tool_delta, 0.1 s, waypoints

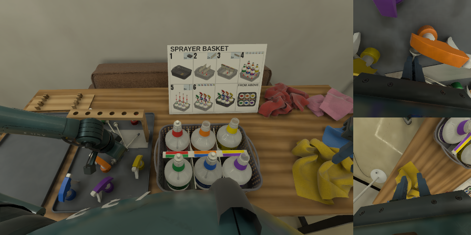R 377 339 172, 0 100 0, -77 0 64, 24. L -215 557 314, 7 97 23, -87 -5 48, 3. Base. Head 15 48. Camera 1377, 0 74 67, 100 0 0

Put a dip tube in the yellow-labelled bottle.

R500499500500500498500 L499500492499500500497 B500500500 E501500
